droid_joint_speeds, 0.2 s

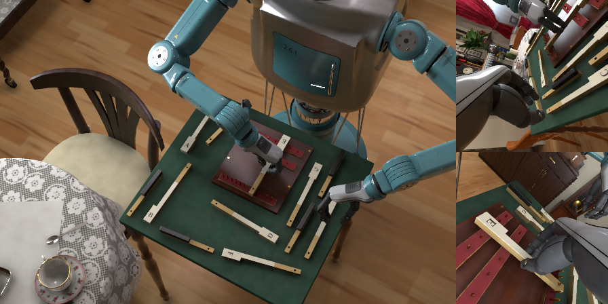R joints 63 23 -72 106 70 -67 -19, 394 22 843, -1 -4 -100, -3 100 -4, 8, tips 15 35 125, 20 58 126, 4 58 126. L joints 52 75 -55 120 82 -38 -39, 481 262 915, 41 2 -91, -32 94 -13, 21, tips 15 -29 124, 21 -65 125, 4 -65 125. Torso joints 271. Base. Camera 1136 395 2406, -40 -27 -87, -50 87 -4

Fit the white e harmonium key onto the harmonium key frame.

[0.00, 0.00, 0.00, 0.00, 0.00, 0.00, 0.00, 0.75, -0.008, -0.143, 0.020, -0.001, 0.095, 0.020, -0.002, 0.064, 0.010, 0.00, 0.00, 0.00, 0.00, 0.00, 0.00, 0.00, 0.77, 0.000, 0.000, 0.000, 0.000, 0.000, 0.000, 0.000, 0.000, 0.000, 0.000, 0.000, 0.000, 0.00]
